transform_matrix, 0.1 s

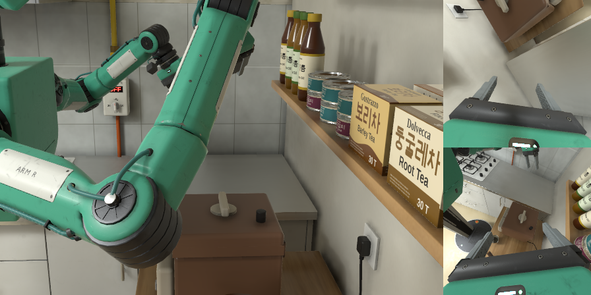R 512 -106 628, -8 73 -68, 85 40 33, 110. L 485 445 485, 55 -6 -83, -62 64 -45, 87. Camera 455 -1078 788, 7 95 -29, 100 -7 2
right matrix: -0.515 0.853 -0.083 0.512 0.552 0.405 0.729 -0.106 0.656 0.330 -0.679 0.628; gripper: 0.110
left matrix: -0.562 -0.618 0.550 0.485 -0.763 0.644 -0.057 0.445 -0.319 -0.452 -0.833 0.485; gripper: 0.087

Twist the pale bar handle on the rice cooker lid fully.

right matrix: -0.516 0.853 -0.083 0.513 0.551 0.404 0.730 -0.106 0.656 0.331 -0.678 0.628
left matrix: -0.513 -0.723 0.463 0.495 -0.834 0.547 -0.071 0.422 -0.202 -0.423 -0.883 0.442; gripper: 0.083
